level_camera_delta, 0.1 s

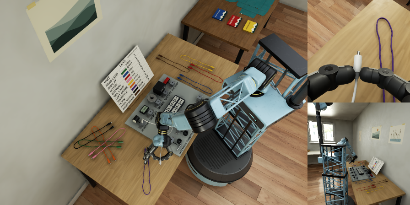R 46 1573 544, -8 72 -69, -99 -13 -2, 5, tips 0 -17 158, 30 94 176, 0 11 160, -30 96 176. Base. Camera 1657, 0 85 53, 100 0 0

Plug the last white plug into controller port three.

R503472516509499499495t500507496i500500500m500489494r500500500
